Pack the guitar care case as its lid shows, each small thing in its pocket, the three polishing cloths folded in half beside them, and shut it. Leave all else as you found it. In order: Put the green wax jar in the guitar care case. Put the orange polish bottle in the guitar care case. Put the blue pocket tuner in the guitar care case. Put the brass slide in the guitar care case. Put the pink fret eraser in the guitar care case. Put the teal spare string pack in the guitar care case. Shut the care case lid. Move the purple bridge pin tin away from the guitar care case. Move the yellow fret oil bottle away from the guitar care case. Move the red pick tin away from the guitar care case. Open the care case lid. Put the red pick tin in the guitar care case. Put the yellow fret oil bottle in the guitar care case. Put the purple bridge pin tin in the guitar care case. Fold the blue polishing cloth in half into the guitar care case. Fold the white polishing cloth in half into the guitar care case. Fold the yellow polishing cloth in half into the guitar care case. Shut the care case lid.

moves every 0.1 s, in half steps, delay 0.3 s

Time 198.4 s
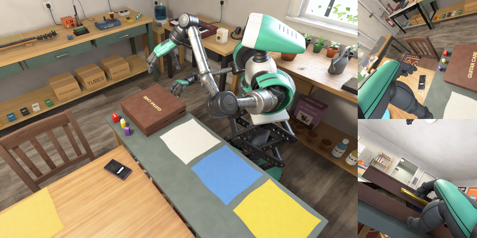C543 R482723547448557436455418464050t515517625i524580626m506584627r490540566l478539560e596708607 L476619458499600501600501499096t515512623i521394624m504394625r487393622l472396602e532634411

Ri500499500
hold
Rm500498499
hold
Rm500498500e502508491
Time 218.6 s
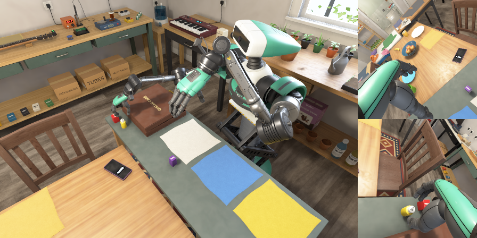C543 R406707484500600500400500491045t515517625i524577626m506577625r490541566l479539559e491682541 L500619394499600500588501547096t515512623i521394624m504394625r487393622l472396602e572634379

R497508503500500500500
hold
hold
hold
hold
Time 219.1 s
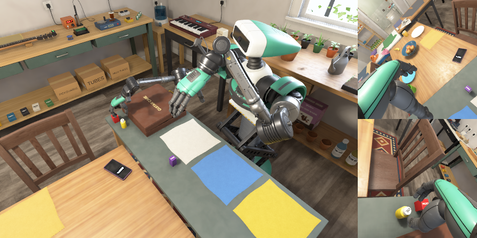C543 R403711487500600500400500492045t515517625i524577626m506577625r490541566l479539559e491683542 L500619394499600500588501547096t515512623i521394624m504394625r487393622l472396602e572634379

R500504500
R500512500
R502526501
R500536503500502500500
R499540502
R500540500
R500536500
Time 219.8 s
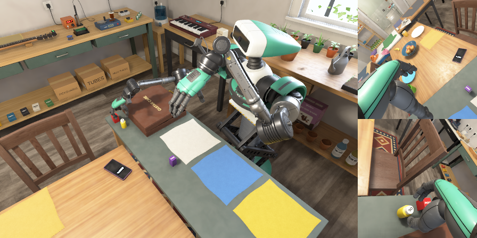C543 R403716487500600500400500493045t515517625i524577626m506577625r490541566l479539559e492685542 L500619394499600500588501547096t515512623i521394624m504394625r487393622l472396602e572634379

R502530501
R502522501
R500512500
hold
R500500500
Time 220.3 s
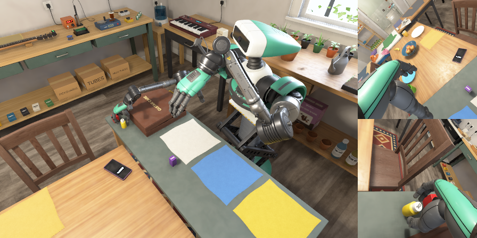C543 R403726487500600500400500493045t515517625i524577626m506577625r490541566l479539559e494688542 L500619394499600500588501547096t515512623i521394624m504394625r487393622l472396602e572634379

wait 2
Rt500506499i500494499m500495500
hold
Rt500505500i500494500m500495500
Rt500503500i500496500m500495500
Rt500503500i500496500m500495500
Rt500504500i500495500m500495500
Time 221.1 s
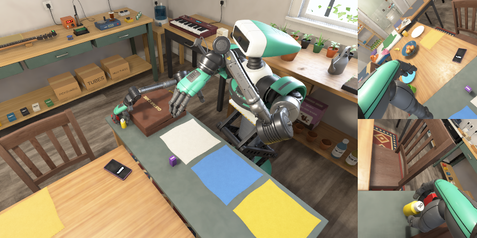C543 R403726487500600500400500493035t515522624i524571625m506573625r490541566l479539559e494689542 L500619394499600500588501547096t515512623i521394624m504394625r487393622l472396602e572634379

Ri500496500m500495500
Rt500501500i500495500m500495500
Rt500502500i500499500m500499500
Rt500508498i499498499m500498498r500500499l500500499
Rt501513497i499496499m500497498r500500497l501500497
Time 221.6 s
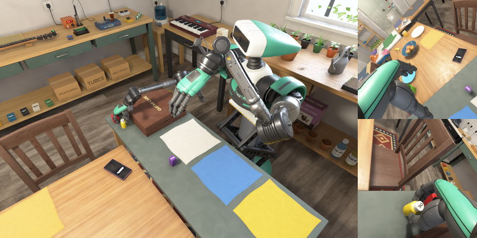C543 R403726487500600500400500493026t515525624i524566625m506566626r490541566l479539559e494688542 L500619394499600500588501547096t515512623i521394624m504394625r487393622l472396602e572634379

Rt501514497m500495498
Ri499493498m500494498r500500497l501501497
Rm500493498r500500497l501500498
Rl500500498
Rr500500497l500500498
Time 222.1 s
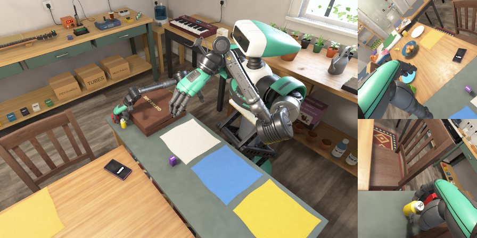C543 R403726487500600500400500493024t515527624i524566626m506566625r490541563l479539557e494688542 L500619394499600500588501547096t515512623i521394624m504394625r487393622l472396602e572634379

hold
Rr499500497l500501498
hold
R500496500
R500488500r500501498l500501498
R503474500
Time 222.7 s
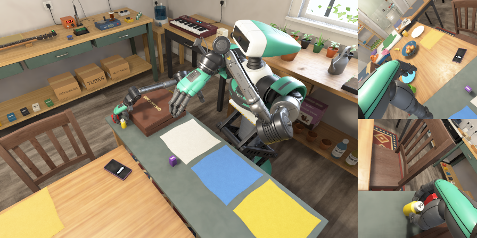C543 R403726487500600500400500493024t515526624i523565625m506565625r490540558l479540553e494688542 L500619394499600500588501547096t515512623i521394624m504394625r487393622l472396602e572634379

R504460498
R509450492r500502499
R517444483e490482500
R528452469e493486497
R540466453
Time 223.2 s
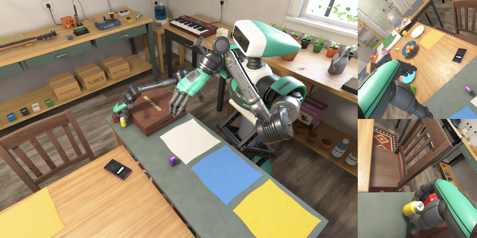C543 R404720487500600500400500493024t515526624i523565625m506565625r490541556l478541551e493687542 L500619394499600500588501547096t515512623i521394624m504394625r487393622l472396602e572634379

R552480442
R557488435
R558492434
R559496432
R561496434
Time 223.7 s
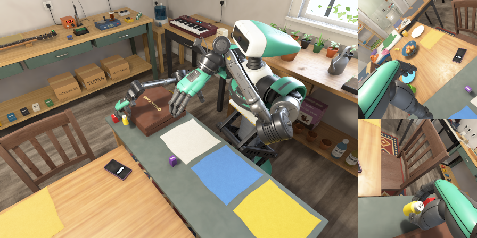C543 R414711475500600500400500493024t515526624i523565625m506565625r490543556l478541551e492686538 L500619394499600500588501547096t515512623i521394624m504394625r487393622l472396602e572634379

R561496434500498500500
R560498438500492500500
R561500444500486500500e506506479
R561502449498482499500e506506489
R562504455498476499500
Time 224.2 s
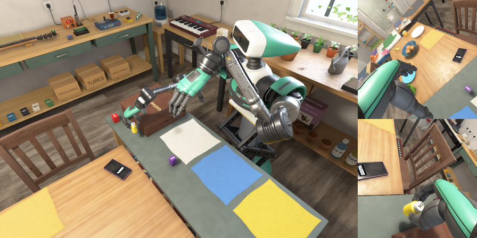C543 R430710457499600500400499492024t515526624i523565625m506565625r490543556l478541551e494689529 L500619394499600500588501547096t515512623i521394624m504394625r487393622l472396602e572634379

R564508459501470498500
R564508462500468500500
R563508463500468500500
R563508463500468500500
R560510464500468500500
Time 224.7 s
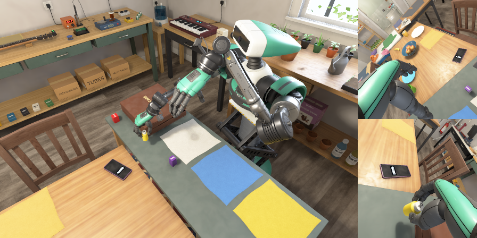C543 R447711444500600500404500471024t515526624i523565625m506565625r490543556l478541551e496692528 L500619394499600500588501547096t515512623i521394624m504394625r487393622l472396602e572634379

R557514464500470497500
R551522469500474497500
R538532479500480500500
R524538486500486500500
R513538493500492500500
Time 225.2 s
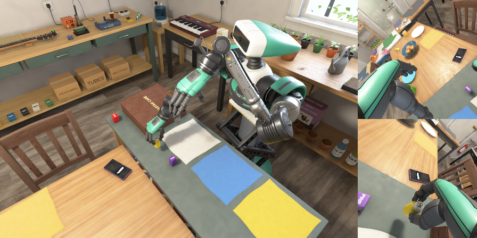C543 R463714434500600500417500445024t515526624i523565625m506565625r490543556l478541551e499696527 L501619394499600500588501547096t515512623i521394624m504394625r487393622l472396602e572634379

R507530495
R501520498
R503512500
R502504501
hold
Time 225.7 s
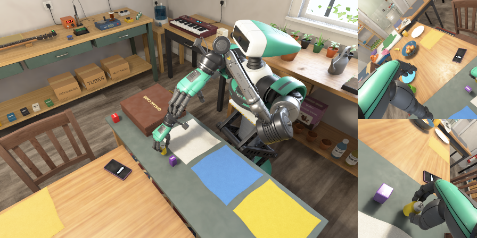C543 R468723432500600500422500437024t515526624i523565625m506565625r490543556l478541551e501699528 L500619394499600500588501547096t515512623i521394624m504394625r487393622l472396602e572634379

hold
R500500500
R500504500
R500508500
R500510500
R500508500
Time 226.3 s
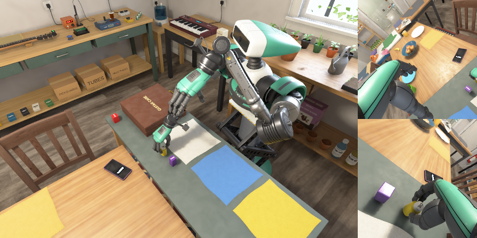C543 R468724432500600500422500437024t515526624i523565625m506565625r490543556l478541551e501700528 L500619394499600500588501547096t515512623i521394624m504394625r487393622l472396602e572634379

R500508500
R502508501
R500498500
R500498500
R500500500
